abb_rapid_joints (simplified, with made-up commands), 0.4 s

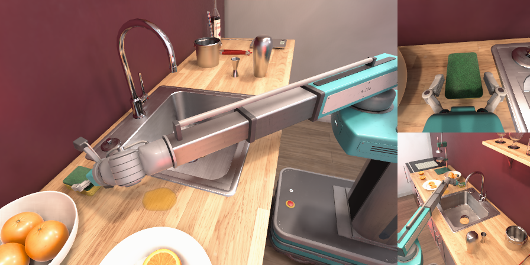R joints -47 199 188 -54 -53 -113, 818 629 947, 88 -1 -47, -1 -100 -1, 70. Torso joints 539. Camera 346 883 1396, 33 -72 -62, -93 -36 -8
MoveAbsJ [-46.6,199.1,187.9,-54.0,-53.0,-113.2], v10, fine, tool0;
g_MoveTo 70.0;
Set_torso [539.0];

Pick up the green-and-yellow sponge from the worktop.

MoveAbsJ [-45.8,205.4,194.3,-46.5,-55.3,-118.4], v80, fine, tool0;
g_MoveTo 51.0;
Set_torso [537.8];
